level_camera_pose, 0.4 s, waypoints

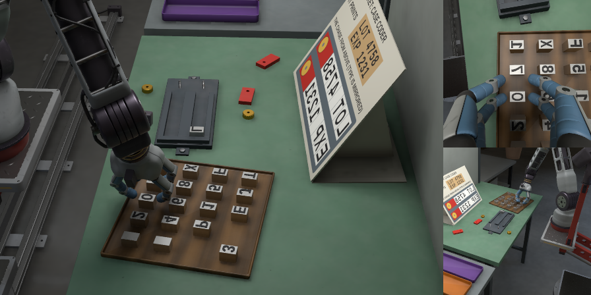R -145 884 1046, 8 91 41, 98 0 -20, 37, tips 18 -27 146, 18 26 147, -18 27 146, -18 -27 146. Camera 927, 0 60 80, 100 1 0
R464721512508591541598500480037t500500500i500500500m500500500r500500500

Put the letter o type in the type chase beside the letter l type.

R464722512509591541598500480020t500510499i500488498m500488498r500512498
